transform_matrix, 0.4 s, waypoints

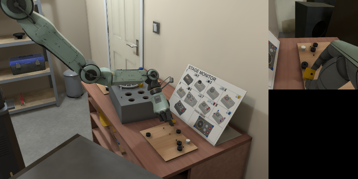R 652 -304 51, 33 -27 -91, -64 -77 0, 11, tips 20 36 148, 20 79 150, 8 53 76, -13 50 68. Base. Camera -69 -1046 747, 49 75 -45, 83 -56 -2
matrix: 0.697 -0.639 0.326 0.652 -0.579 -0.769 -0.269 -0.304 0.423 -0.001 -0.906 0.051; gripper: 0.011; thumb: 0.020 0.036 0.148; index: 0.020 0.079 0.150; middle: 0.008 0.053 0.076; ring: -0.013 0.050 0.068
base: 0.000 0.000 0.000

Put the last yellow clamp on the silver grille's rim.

matrix: 0.772 -0.524 0.361 0.643 -0.475 -0.852 -0.219 -0.274 0.422 -0.002 -0.907 0.110; gripper: 0.000; thumb: 0.021 0.050 0.145; index: 0.022 0.066 0.147; middle: 0.008 0.054 0.076; ring: -0.013 0.051 0.068
